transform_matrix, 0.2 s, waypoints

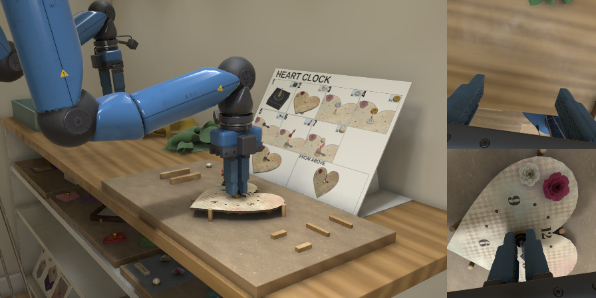R 424 -350 63, 0 0 -100, 94 -34 0, 14. L 600 213 191, 7 -5 -100, -35 -94 3, 94. Base. Camera -329 -886 384, 77 58 -25, 60 -80 -1
right matrix: 0.344 0.939 0.001 0.424 0.939 -0.344 -0.001 -0.350 -0.001 0.001 -1.000 0.063; gripper: 0.014
left matrix: 0.936 -0.345 0.066 0.600 -0.342 -0.938 -0.051 0.213 0.080 0.026 -0.997 0.191; gripper: 0.094
base: 0.000 0.000 0.000

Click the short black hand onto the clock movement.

right matrix: 0.344 0.939 -0.002 0.424 0.939 -0.344 0.001 -0.349 0.001 -0.002 -1.000 0.065; gripper: 0.000
left matrix: 0.936 -0.345 0.065 0.601 -0.342 -0.938 -0.051 0.213 0.079 0.025 -0.997 0.191
